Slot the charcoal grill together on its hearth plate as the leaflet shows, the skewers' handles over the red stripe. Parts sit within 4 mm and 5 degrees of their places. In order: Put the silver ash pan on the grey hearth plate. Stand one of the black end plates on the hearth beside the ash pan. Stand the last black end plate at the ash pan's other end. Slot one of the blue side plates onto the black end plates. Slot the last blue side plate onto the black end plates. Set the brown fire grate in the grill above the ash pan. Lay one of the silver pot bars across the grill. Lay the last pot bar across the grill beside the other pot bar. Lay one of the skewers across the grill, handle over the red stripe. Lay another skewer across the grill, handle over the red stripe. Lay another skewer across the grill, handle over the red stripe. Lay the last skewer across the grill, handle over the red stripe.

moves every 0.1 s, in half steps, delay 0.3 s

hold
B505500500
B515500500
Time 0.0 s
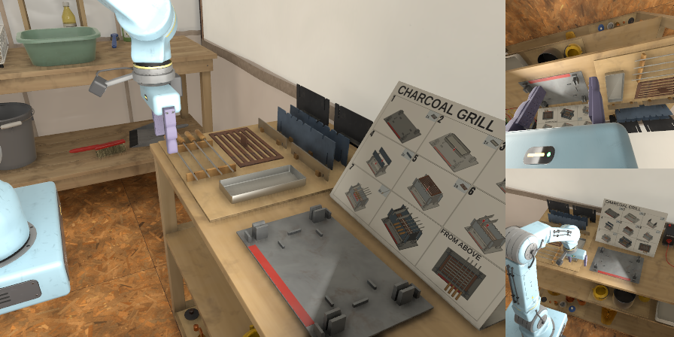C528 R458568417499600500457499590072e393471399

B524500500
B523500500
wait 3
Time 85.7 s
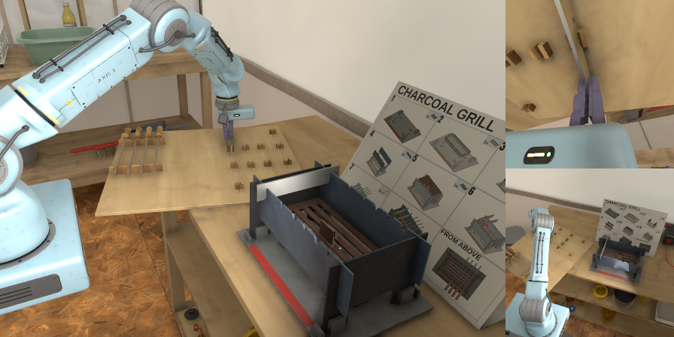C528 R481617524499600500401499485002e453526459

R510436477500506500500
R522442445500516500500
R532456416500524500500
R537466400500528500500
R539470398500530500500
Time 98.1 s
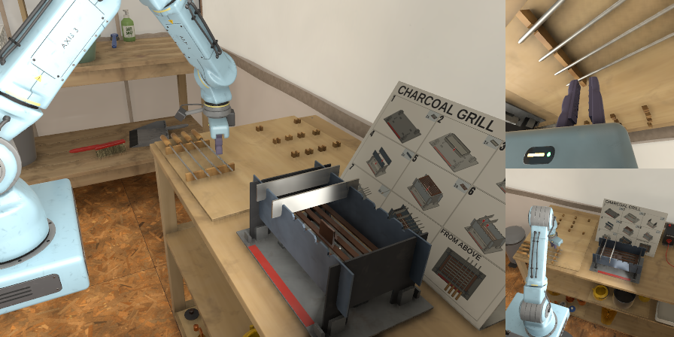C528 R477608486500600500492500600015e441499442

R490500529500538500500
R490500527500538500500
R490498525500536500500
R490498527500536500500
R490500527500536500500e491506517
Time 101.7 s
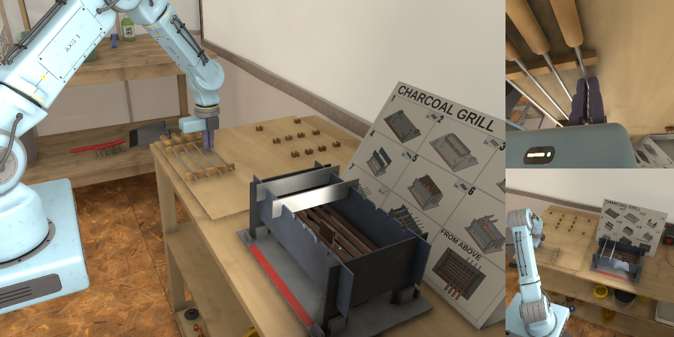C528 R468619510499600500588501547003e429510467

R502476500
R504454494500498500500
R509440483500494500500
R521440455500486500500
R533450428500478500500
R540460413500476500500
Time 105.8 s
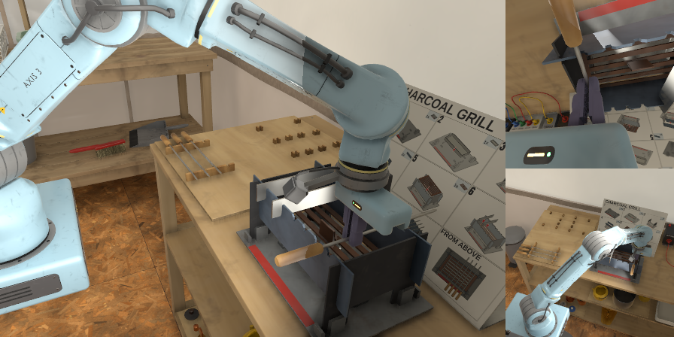C528 R535587366500600501457499590003e460507375

R500518500
R500512500
R500506500
hold
hold
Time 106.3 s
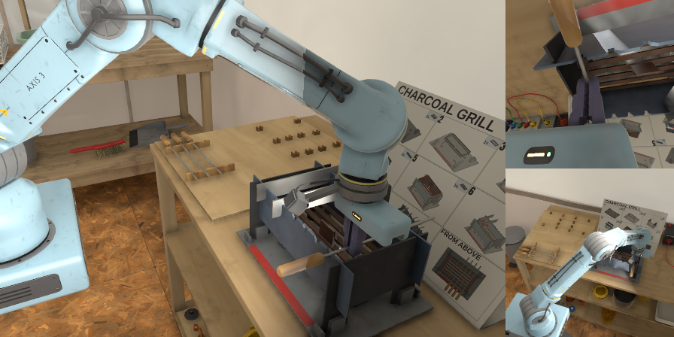C528 R536592366500600501456499590003e462509375

R500504500500500500510
R500504500500500500505
hold
hold
R498488500
R498472504
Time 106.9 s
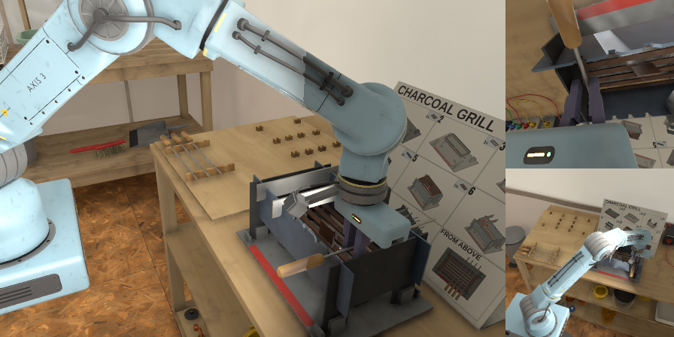C528 R536592366500600501456499590011e462509375

R488460521500506500503
R475456546500514502500
R463462572500522502500
R454482589500528500500
R449498595500530500500
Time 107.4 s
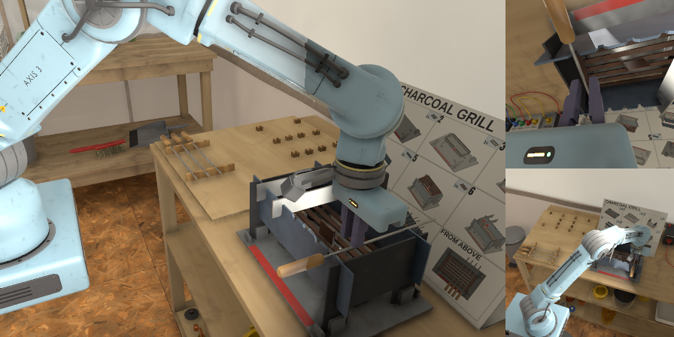C528 R533585371500600501461499592014e458503379

R449502595500530500500
R449502597500530500500
R449502597500530500500
R447502595500530500500
R449502595500530502500
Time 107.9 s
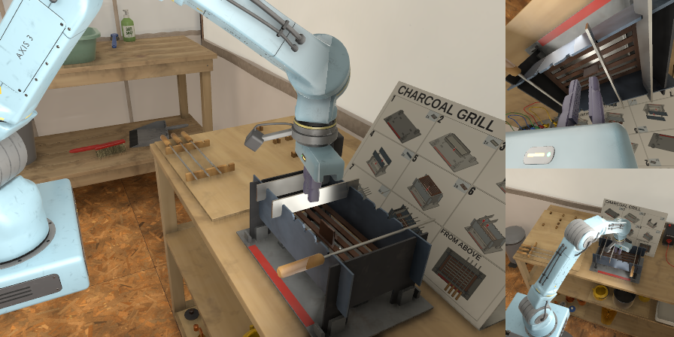C528 R520583396500600501487499599014e449492393

R449506595500530502500
R449512595500530500500
R449518595502528500500e481492541
R449522593502528500500
R452524591500530500500
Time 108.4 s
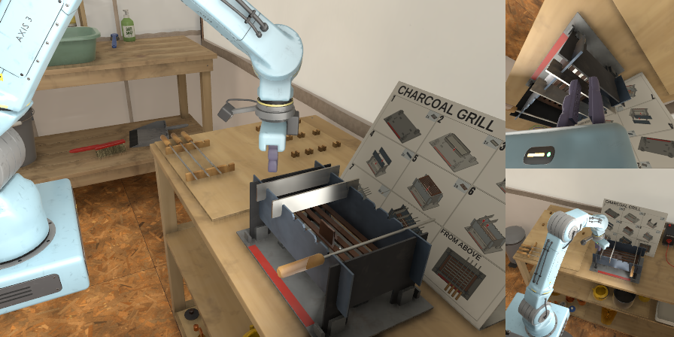C528 R505585424500600500519500598014e441487407

R449526595500530500500
R449526593500530502500
R450526591500530502500
R451526595500530500500
R449526595500528500500
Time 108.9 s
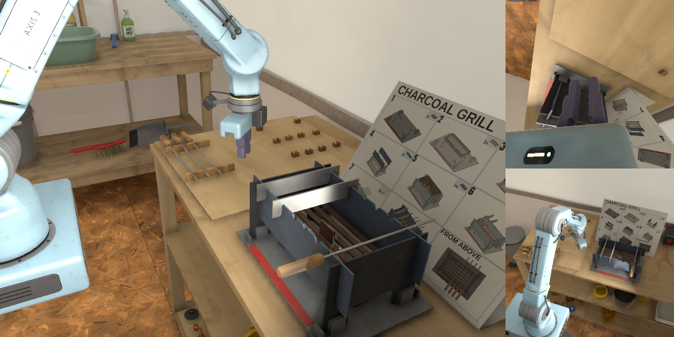C528 R493591447500600500542500591014e437487421

R449526593500528500500
R449526593500530500500
R449526593502530500500
R451526593502528500500
R451526593500530500500
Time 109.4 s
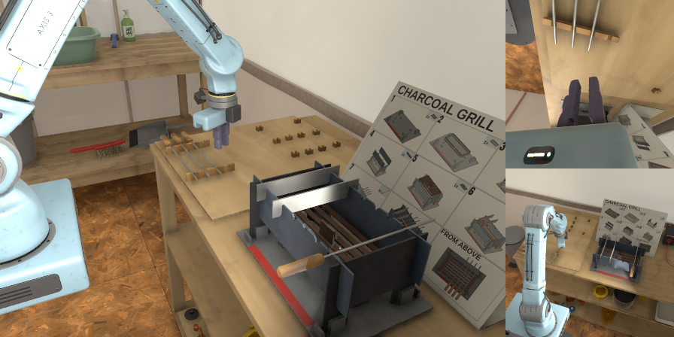C528 R479598472499600500566501576014e432490438

R449526593500530500500
R452528589500528500500e478530559
R456528579502524500500
R468528562502518500500
R479524539500512500500
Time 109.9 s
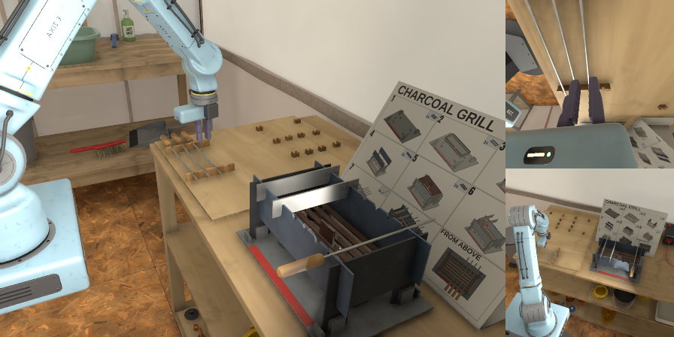C528 R466606497499600499584501555014e426498456

R491518517500506500500
hold
hold
hold
R502510498
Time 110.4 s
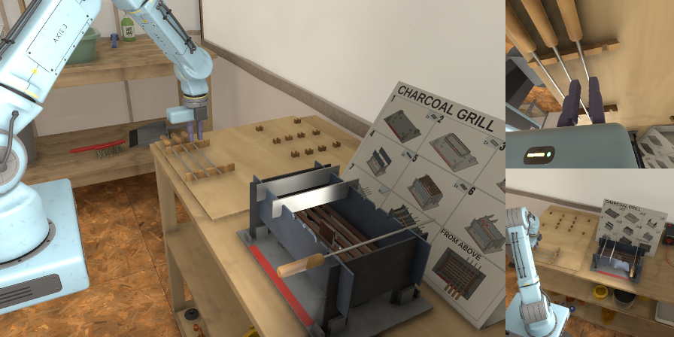C528 R461611507499600500589501546014e423503463

R504522498500498500500
R502532496
R500532496
R498524496
R498514496
R498506498
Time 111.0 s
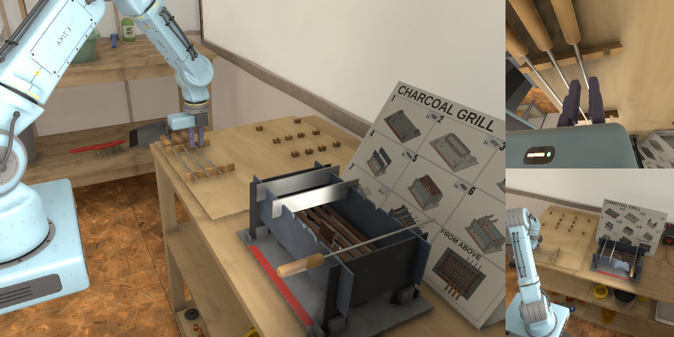C528 R461618506499600500588501547014e425506465

hold
hold
R500500500500500500486
hold
hold
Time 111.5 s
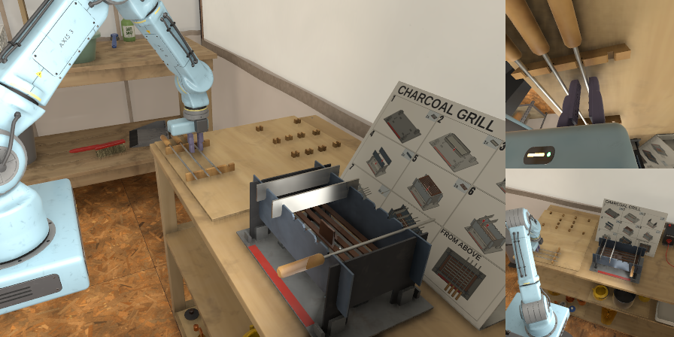C528 R461619506499600500588501547014e426507465

hold
hold
hold
R500494500
R500484500
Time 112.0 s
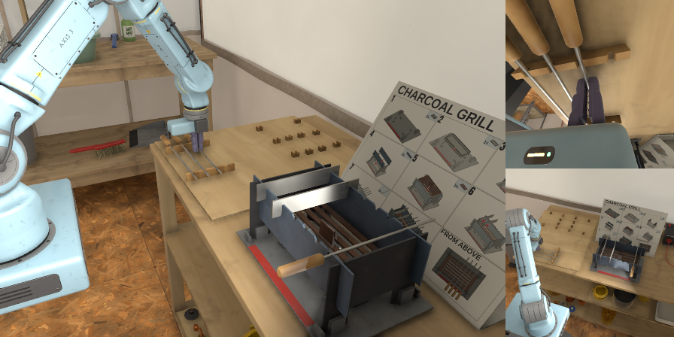C528 R461619506499600500588501547003e426507465

R502466496500496500500
R507444488
R518436467500490500500
R532446438500480500500
R544456419500474500500
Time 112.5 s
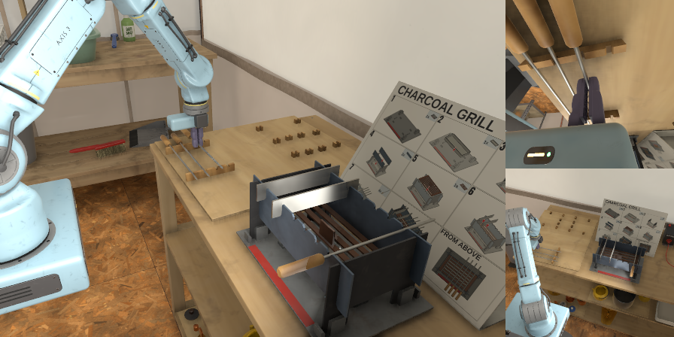C528 R462610504499600500587500549003e424502462

R548462411500472500500
R548466409500470500500
R548466409498470500500
R548466409498470500500
R548468411500470500500
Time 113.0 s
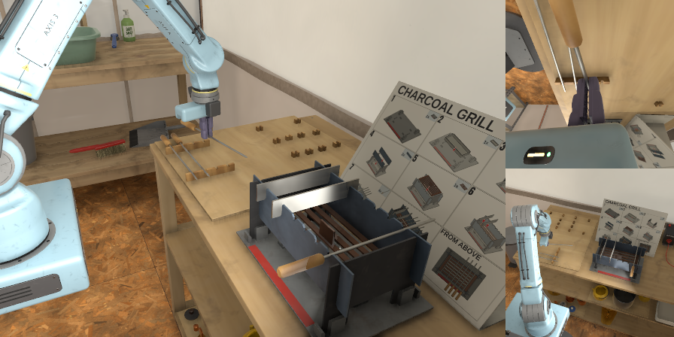C528 R474599481499600501572500570003e429492445

R548468409500470500500
R548466409500472500500
R548468411500472500500
R550472409498470500500
R548478409498470500500
